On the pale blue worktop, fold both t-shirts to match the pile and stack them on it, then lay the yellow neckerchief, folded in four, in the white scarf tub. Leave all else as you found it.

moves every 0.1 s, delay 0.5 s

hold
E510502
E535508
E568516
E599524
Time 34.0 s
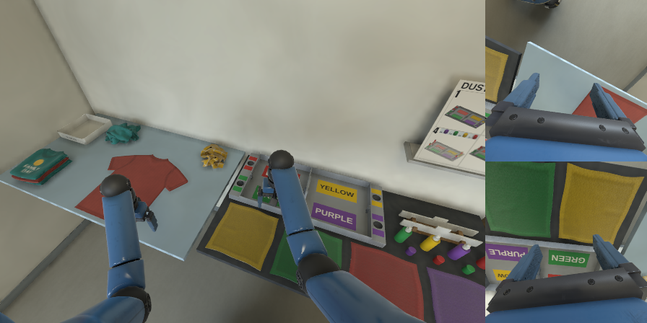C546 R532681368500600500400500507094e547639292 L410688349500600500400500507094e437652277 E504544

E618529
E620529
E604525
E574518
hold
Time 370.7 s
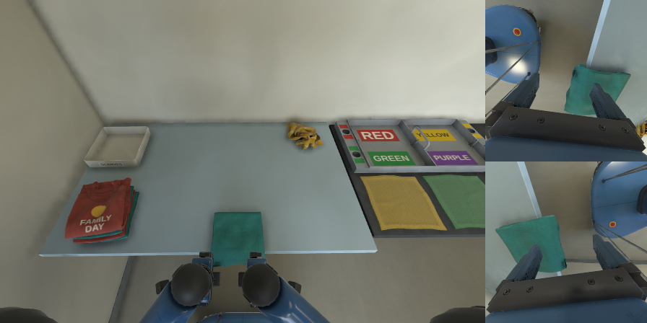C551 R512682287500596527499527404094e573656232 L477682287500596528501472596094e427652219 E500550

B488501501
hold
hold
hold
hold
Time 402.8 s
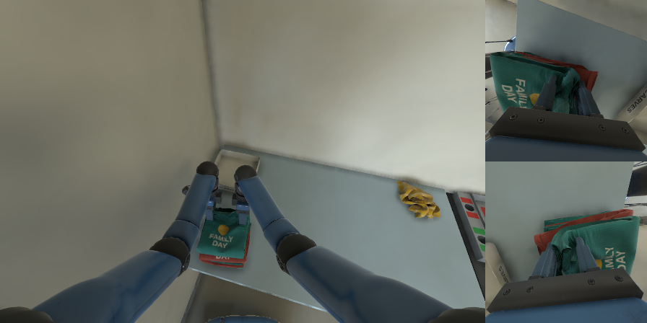C551 R504715349497598479488479403037e536640289 L470715353497598479512521597037e458643288 E500550

R503494518505500500500 L502494519505500500500
R502490514506500499500 L502489514506500499500
R501486509507500499500 L502485509507500499500
R500483503507500499500 L501483503507500499500
R500480500506500499500 L500481500506500499500
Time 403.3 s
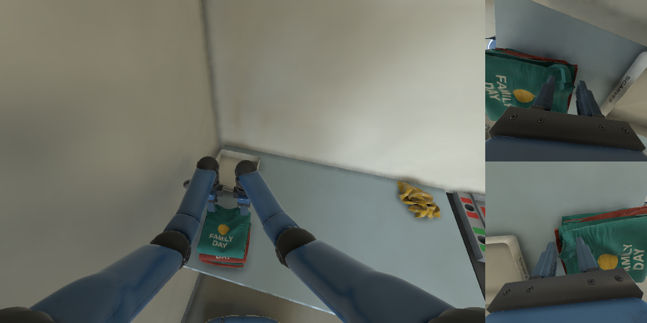C551 R505713360499600490487490401037e535637293 L471713364499600490513510599040e458640293 E500550

R500480498505500499500 L500480499506500499500
R500481498506500499500 L500481498506500499500
R499482496506500499500 L499483496505500499500
R499483494505500499500 L499483495505500500500
R499485493505500499500 L499485492505500500500
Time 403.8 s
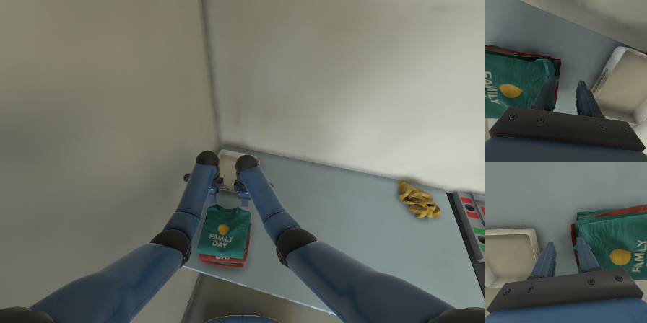C551 R506706365500600502487502401040e536640289 L472706370500600502513498599040e458642289 E500550

R499488492504500500500 L499488492504500499500
R499491494503500500500 L499491494503500499500
R499494496 L500494496502500500500
R500497498501500500500 L500497498
hold
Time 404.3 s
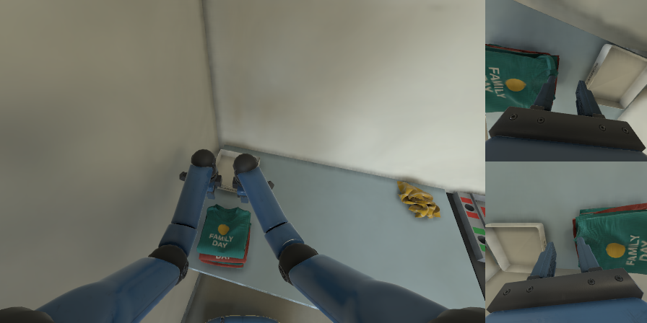C551 R506697364502599512487512402040e537644283 L472697368501599512513488598040e457646283 E500550

hold
hold
hold
B500497499
B500491497
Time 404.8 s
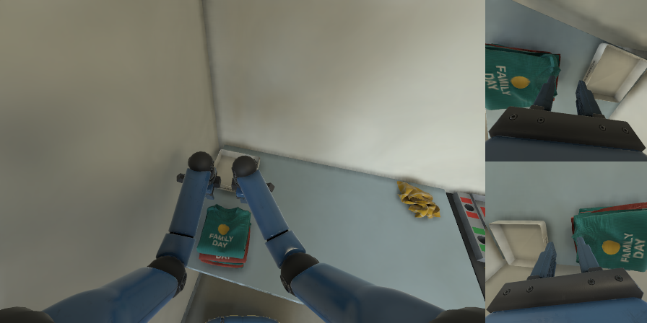C551 R505692361502598517487517402040e538647279 L472692365502599517513483598040e456649278 E500550

B499483495
B498476493
B498470491
B498465489
R502500499500500500500 B497460488
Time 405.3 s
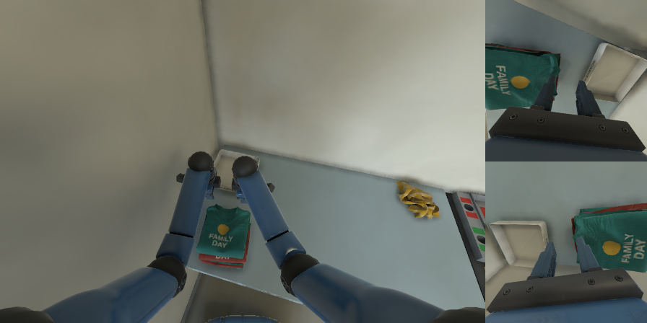C551 R506692361502598517487517402040e538647279 L472693365502599517513483598040e456649278 E500550

B497455486
B497451485
B496447484
B496444483
B496442482
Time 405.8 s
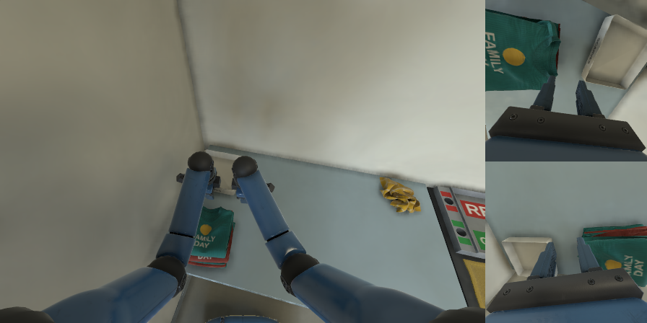C551 R505692361502598517487517402040e538647279 L472693365502599517513483598040e456649278 E500550

B495440481
B495439481
B496439482
B496440482
B495442482
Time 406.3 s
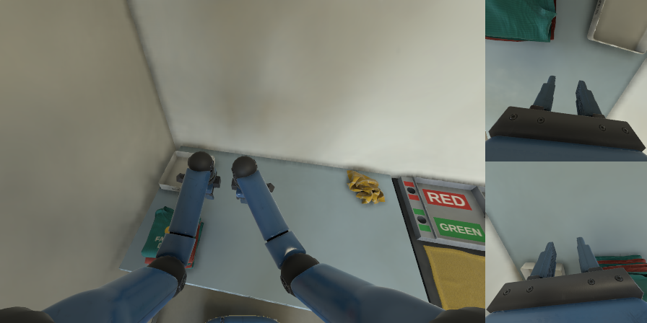C551 R505692361502598517487517402040e538647279 L472693365502599517513483598040e456649278 E500550

B495444482
B496447483
B497450485
B497454486
B497459487
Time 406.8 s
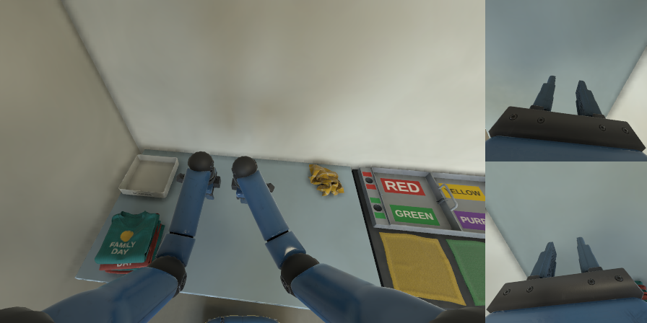C551 R505692361502598517487517402040e537647279 L471693365502599517513483598040e456649278 E500550

B498465489
B498471491
B498476493
B499483495
B500489497
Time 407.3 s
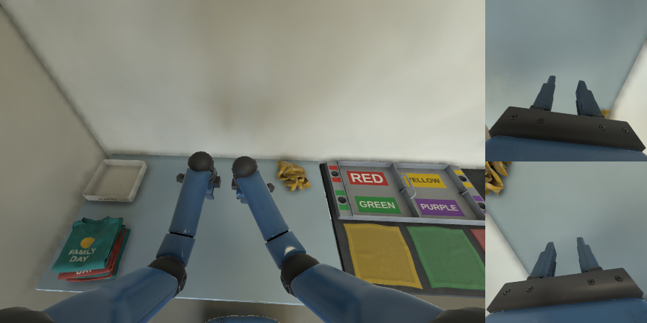C551 R505692361502598517487517402040e537647279 L471693365502599517513483598040e455649278 E500550

hold
hold
hold
hold
hold
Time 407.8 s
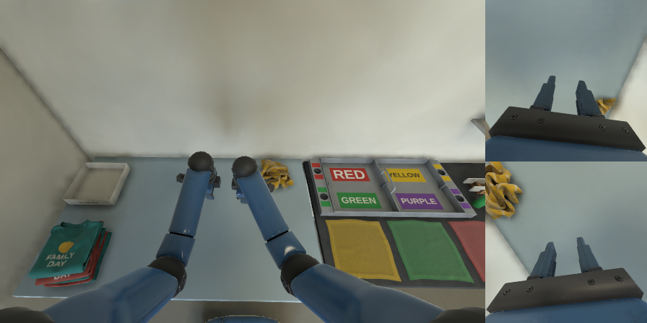C551 R505692361502598517487517402040e537647279 L471692366502599517513483598040e455649278 E500550

hold
hold
R500504500e500504500 L500504500e500504500
R499510500e500511500 L499510500e500510500
R499517500e500517500 L499517500e500517500
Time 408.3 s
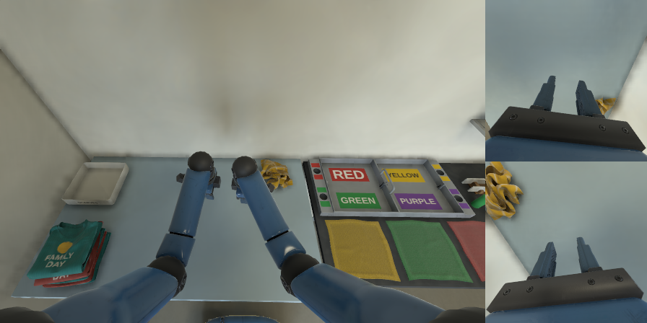C551 R506692361502598517487517402040e539647279 L472693365502599517513483598040e457649278 E500550

R500522500e500520500 L500522500e500520500
R500525500e500521499 L500525500e500521499
R501523500e500521500 L500523500e500521499
R500521500e500521500 L500521499e500521500
R500519500e500521500 L500519499e500521500
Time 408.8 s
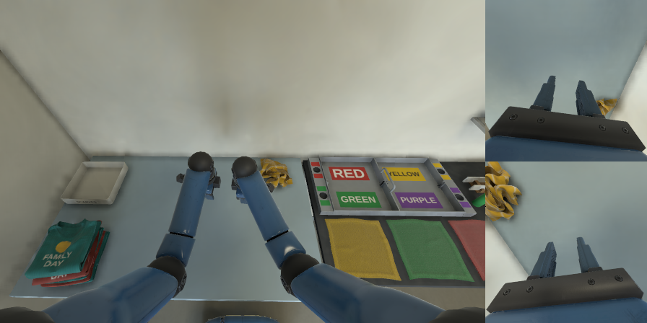C551 R505693361502598517487517402040e538647279 L472693366502599517513483598040e456649278 E500550

R500519500e500521500 L500520500e500521500
R500520500e500521500 L500520500e500520500
R500521500e500520500 L500521500e500520500
R500520499e500520500 L500520500e500520500
R500517499e500520500 L500518500e500520500
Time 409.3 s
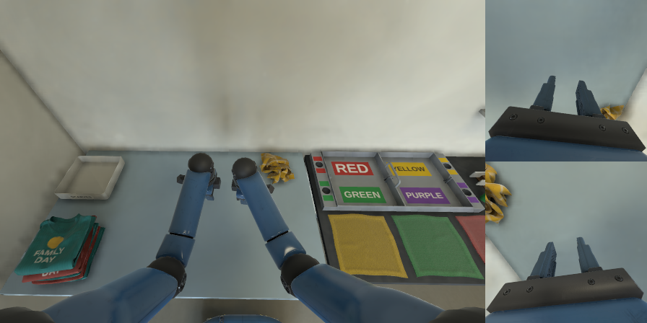C551 R505694361502599517487517402040e538646279 L471694365502599517513483598040e456648278 E500550

R500513500e500520501 L500513500e500520501
R500507500e500513501 L500507499e500513501
hold
hold
hold
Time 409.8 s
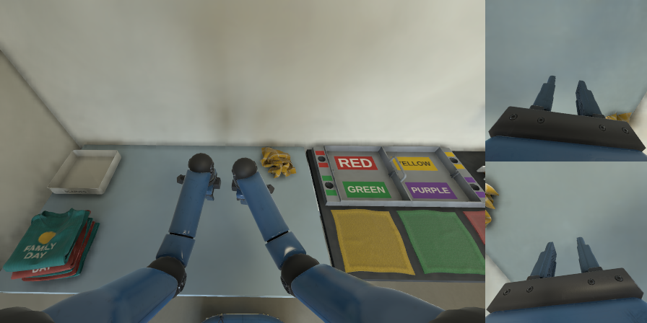C551 R505694361502598517487517402040e538647279 L471694365502599517513483598040e456649278 E500550

hold
R501500500500501500500 L500500500
R505500504500504501500 L499498499501498499500
R510499508501508503505 L499495498502496499500
R516498512502512504500 L498493497503495499500
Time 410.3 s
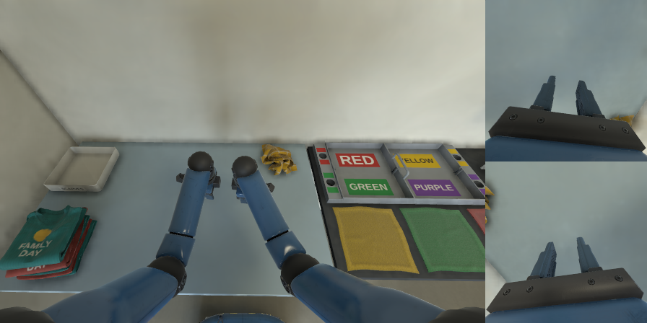C551 R505692361502598517487517402040e538647279 L472692365502599517513483598040e456649278 E500550

R522497514502515504508 L497492496503493498500
R523497516503517505500 L497492495503492497500
R522497516503517505503 L497492495504493497500
R522497516502517505500 L496491496504493498500
R522497517502517505504 L496491496503492498500
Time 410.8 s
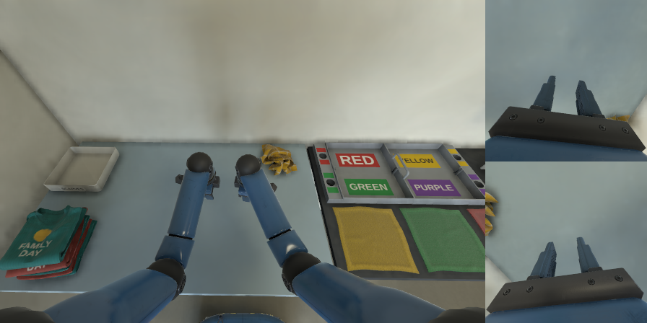C551 R510692364501598518475518405040e540647280 L471691365503598520507480598040e456650276 E500550

R523497516502517505500 L496491496503492498500
R523497516503517505503 L496492495504493498500
R522497516503516505500 L496492495504493498500
R522497516502516505503 L496491496504492498500
R523497517502517505500 L496491496503492497500
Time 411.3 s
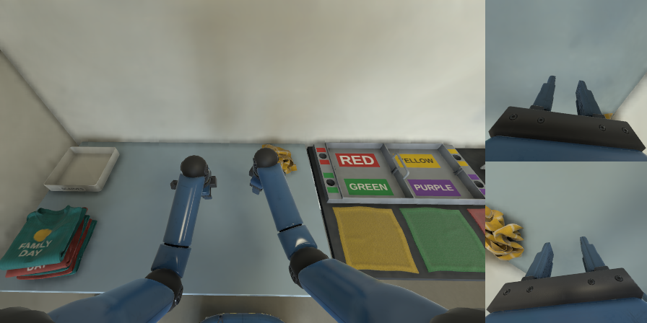C551 R522690373498597523444518419055e544646284 L469686362504596527492474596040e454652271 E500550

R523497517503517505504 L497492496503493497500
R523497516503517504500 L497492496504493498500
R523497515502517504503 L497491495504492498503
R522496516502516505500 L496491495503492498500
R522496516503516505504 L496491495503493498500
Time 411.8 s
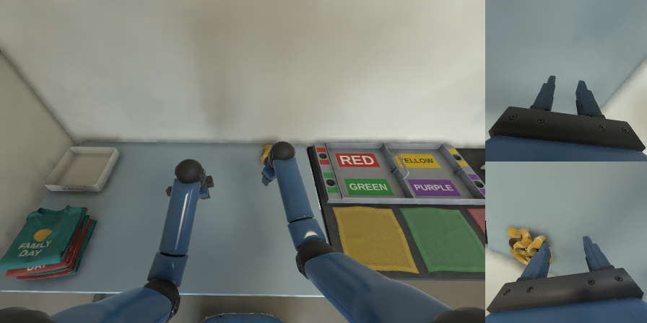C551 R533689382497596527422515439061e548644287 L467682360503594534478468592040e453654267 E500550

R523497516503517505500 L496491496504493498500
R523497516502517505500 L496491496504493498500
R520497514502515504500 L497493496503493498500
R517497512502513504503 L497494496503494498500
R514498509502510503500 L498495497502496498500
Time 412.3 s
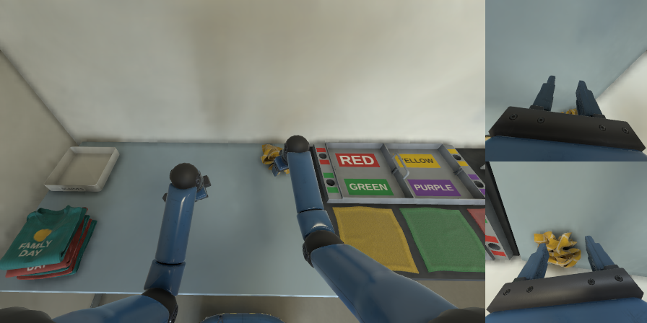C551 R547687392498594533405508471072e553641293 L465676357502591541462463585043e452655261 E500550

R509498507501506502500 L498496498501497499500
R504499503500503501500
hold
hold
R500500500
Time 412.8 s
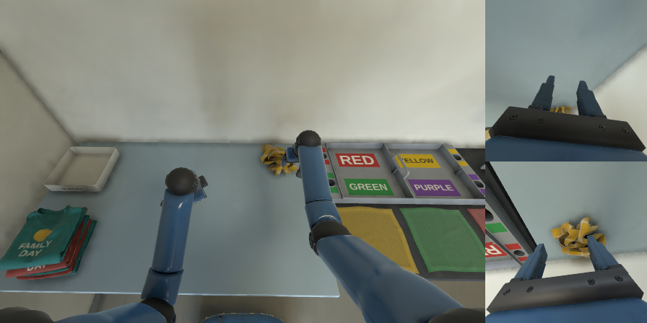C551 R558686399500593537400501498075e557637297 L463673355501589546451460578043e452656257 E500550

hold
R500500500 L500500500
R500505499e500506499 L500505500e500505499
R500513499e500514499 L500513500e500514499
R500520500e500520499 L500520500e500520499
R500524501e500522499 L500524500e500521498
R500524500e500522499 L500524500e500521498
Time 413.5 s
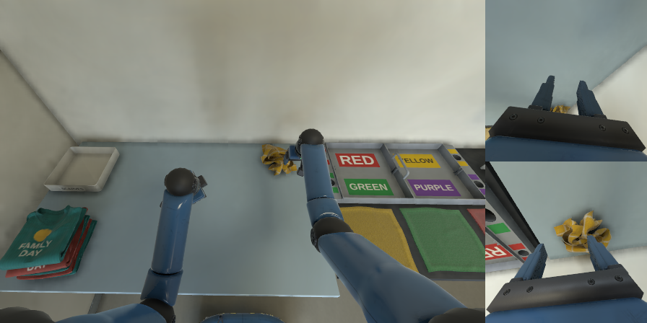C551 R559686400500593537400500500075e558636298 L463672355500588547450460577043e452656257 E500550

R500521500e500521499 L500521500e500521499
R500514500e500521500 L500514499e500520502
R500505500 L500505499
L500500500
hold
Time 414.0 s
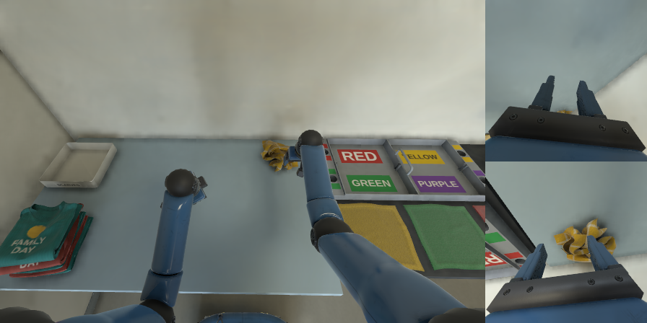C551 R559687400500593537400500500075e558637298 L463674355500588547450460577043e452656256 E500550

R500501499
hold
R500501500500500500492
R502500503
R505500506500500500477
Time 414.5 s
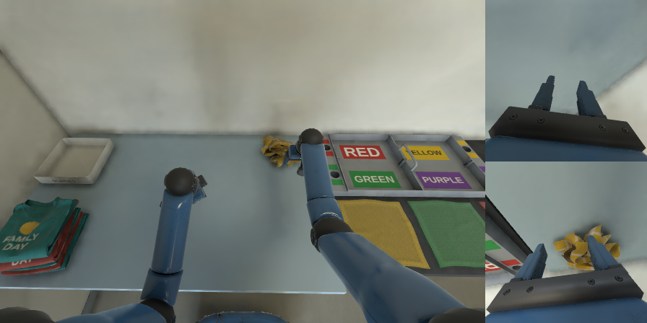C551 R559686400500593537400500500075e558636298 L463672355500588547450459577043e452656257 E500550

R507500510499500500500
R508501512499500499477
R508501512499500499500
R507501510499500500495
R505499508499500500500
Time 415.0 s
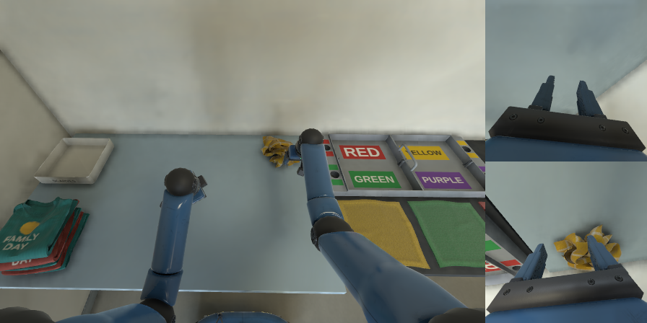C551 R560686401500593537400500500064e558635299 L463672355500588547450460577043e452656257 E500550

R504499505
R502500502
hold
hold
hold
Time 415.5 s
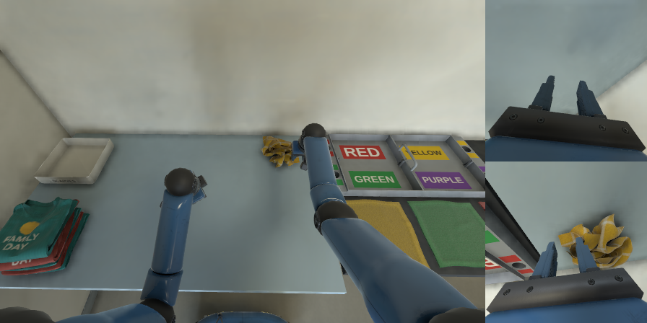C551 R564687407500594535400500500036e560628307 L463672355500588547450460577043e452656257 E500550

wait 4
R500500499501496499500
R500499497502492496496
R500499495502489494500
R500500494503486493494
R500500494504484493500
R500500494504484493500
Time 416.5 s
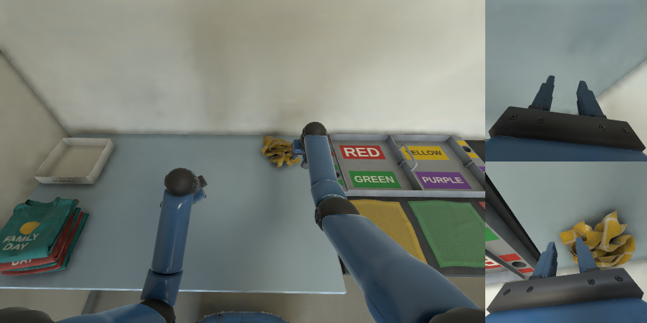C551 R564687408501594535400501499036e560628307 L463672355500588547450460577043e452656257 E500550

R500500495503484492500
R500500496503484492496
R500500497504484493500
R500499497504485493500
R500500498504485493500
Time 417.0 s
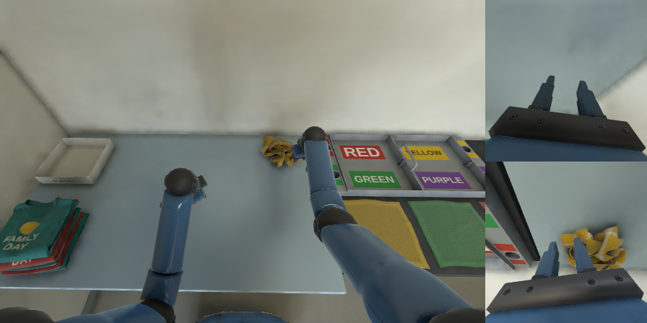C551 R564687405502592540403512478030e560633302 L463672355500588547450460577043e452656257 E500550

R500500499504484492497
R501500499503485491500
R501500500503485491500
R500502500503485491500
R500502500503486491500
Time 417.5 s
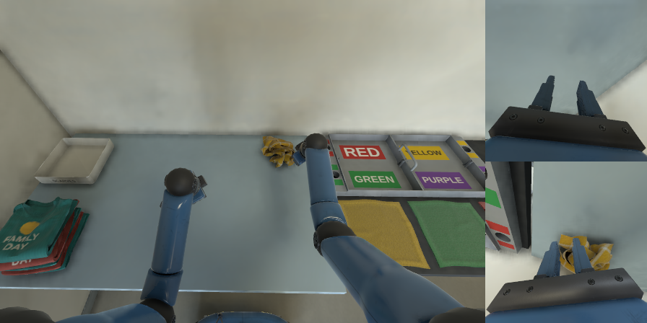C551 R564687403502588547419529449026e559639295 L463672355500588547450460577043e452656257 E500550

R500502500503486490500
R500502500503485490497
R500504500503485490500
R501504501503486490500
R501505500503486490500
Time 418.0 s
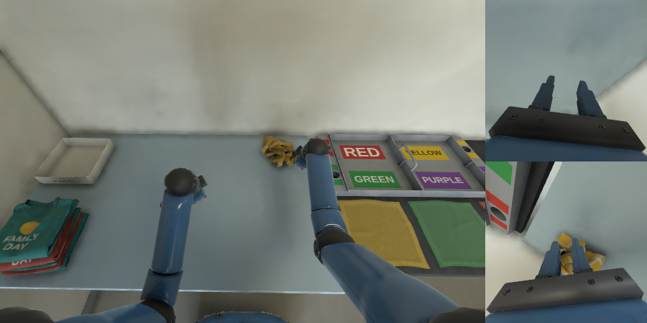C551 R565687403501585553443544431023e559642292 L463672355500588547450460577043e452656257 E500550

R500506501503486491500
R499508503502487492500
R499508504502489492500
R500507505502493494500
R499506506501496497500
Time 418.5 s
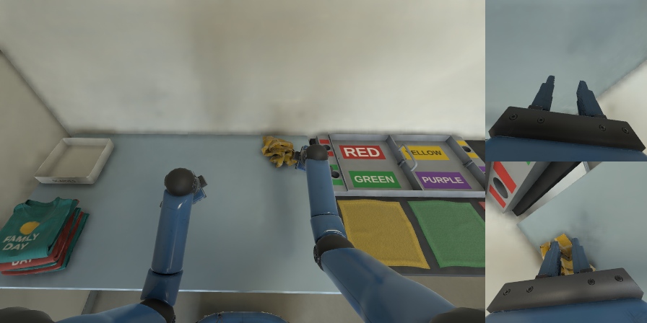C551 R565689403502582558471555422023e559643289 L463672355500588547450460577043e452656257 E500550

R499503504501498499500
hold
hold
R500500500500500500500
hold
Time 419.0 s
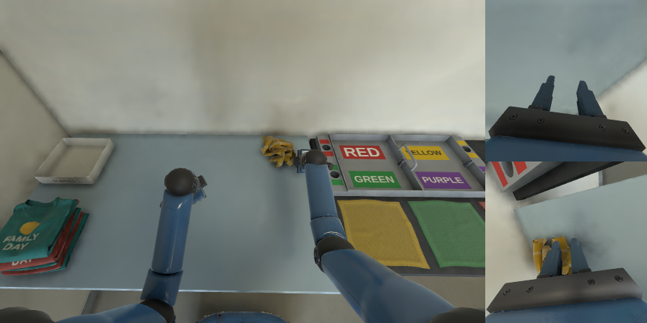C551 R565694405501579561498561421020e559643290 L463672355500588547450460577043e452656257 E500550

R500500502
R500500504
R500500507
R500500508
R499500508502500500500
R499499507505500500500
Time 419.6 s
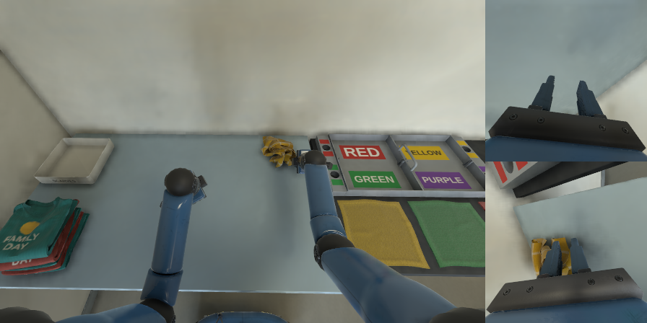C551 R564694406500579562499562421020e560643290 L463672355500588547450459577043e452656257 E500550

R500498506507500500500
R501498505508500500500
R501496505509500499500
R500496504509500499500
R499496502508500500500
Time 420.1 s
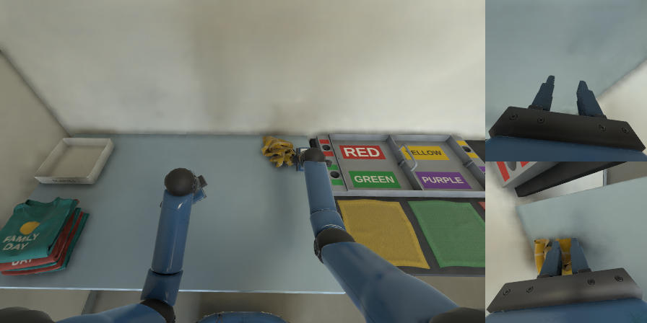C551 R564694410500577564499564423020e560641293 L463672355500588547450459577043e452656257 E500550

R500496502506500500500
R500497501505500500500
R500498500504500500500
hold
hold
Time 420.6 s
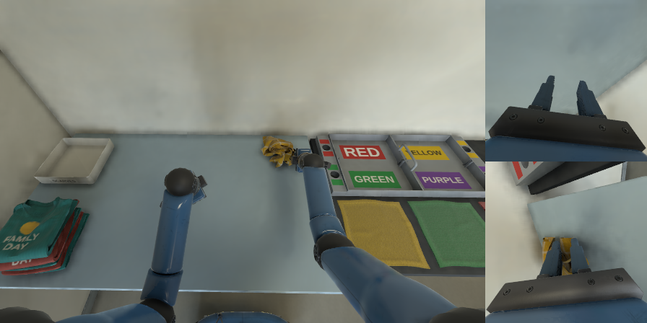C551 R564693412501568574500574432020e559643290 L463672355500588547450460577043e452656257 E500550

hold
R501497496498500500503
R501495491495500500509
R501493487491500500500
R502491485489500500514
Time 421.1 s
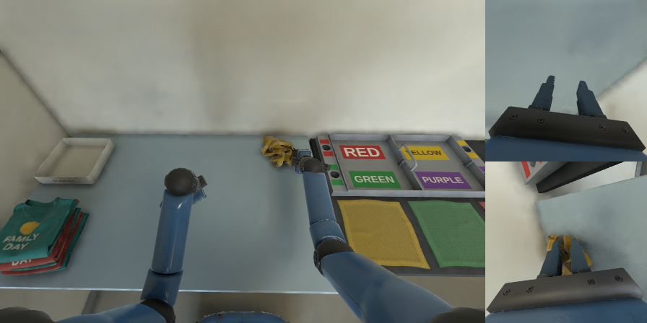C551 R564691413501561579500579439020e559644287 L463672355500588547450460577043e452656257 E500550

R503491490488500500500
R502492496487500500508
R502492499487500500500
R501493499487500501504
R501494500489500501500
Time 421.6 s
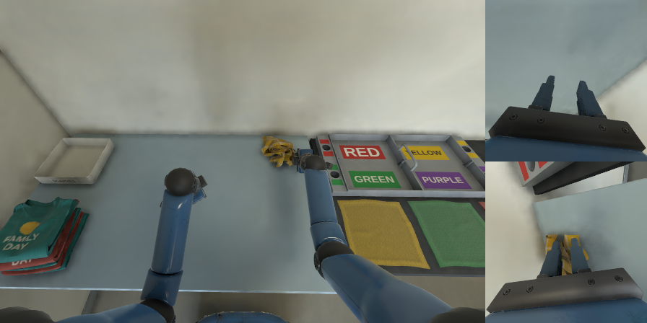C551 R565688408501570571500571430031e559645286 L463672355500588547450460577043e452656257 E500550

R501494501490500500500
R501496501492500500500
R500497502495500500500
hold
hold
